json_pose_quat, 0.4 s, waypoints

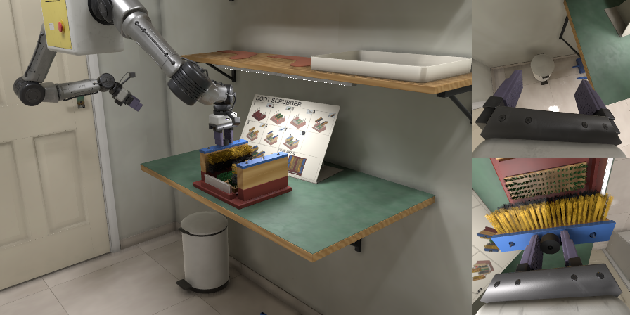R 357 -336 156, 0 0 -100, -100 -4 0, 34. L 318 288 205, 72 -26 -65, -34 -94 0, 92. Base. Camera -617 -1698 638, 57 76 -31, 79 -61 -3
{"right": {"position": [0.357, -0.336, 0.156], "rotation": [0.001, 0.721, -0.692, 0.000], "gripper": 0.034}, "left": {"position": [0.318, 0.288, 0.205], "rotation": [0.072, 0.893, -0.160, 0.414], "gripper": 0.092}, "base": [0.000, 0.000, 0.000]}

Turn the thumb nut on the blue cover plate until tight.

{"right": {"rotation": [0.000, 0.681, -0.732, 0.000], "gripper": 0.020}}
